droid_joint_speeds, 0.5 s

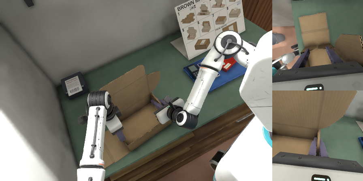R joints 105 -5 -119 106 -131 89 -51, 517 16 38, 82 -14 -56, -17 -99 0, 9. L joints 103 44 -95 88 99 -94 123, 511 251 87, 1 0 -100, 98 -19 1, 74. Torso joints 295. Base. Camera 146 326 833, 50 -30 -81, -67 -72 -15

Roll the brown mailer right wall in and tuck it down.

[-0.03, -0.02, -0.03, -0.02, -0.03, -0.01, 0.02, 0.95, 0.00, 0.00, 0.00, -0.01, 0.00, 0.00, -0.01, 0.42, 0.000, 0.000, 0.000, 0.000]
